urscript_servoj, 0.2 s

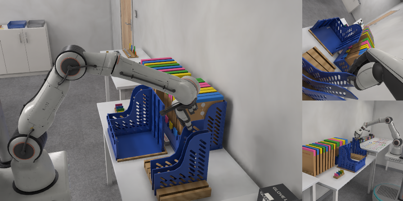R joints 10 26 86 28 73 -148, 723 37 304, 39 2 -92, 2 100 3, 0, tips 21 56 176, 34 75 178, 9 76 177, -14 60 80, -31 60 72. Torso joints 538. Base. Camera 229 -1006 958, 26 87 -42, 96 -29 0
servoj([0.1755, 0.4584, 1.4978, 0.4940, 1.2782, -2.5901])
rq_move(255)
set_thumb([0.021, 0.056, 0.176])
set_index([0.034, 0.075, 0.178])
set_middle([0.009, 0.076, 0.177])
set_ring([-0.014, 0.060, 0.080])
set_little([-0.031, 0.060, 0.072])
set_torso([0.538])
set_base([0.000, 0.000, 0.0000])

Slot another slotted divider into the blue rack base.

servoj([0.1589, 0.4064, 1.4882, 0.4577, 1.3094, -2.5405])
set_thumb([0.023, 0.075, 0.169])
set_index([0.032, 0.065, 0.175])
set_middle([0.008, 0.068, 0.173])
set_ring([-0.015, 0.061, 0.079])
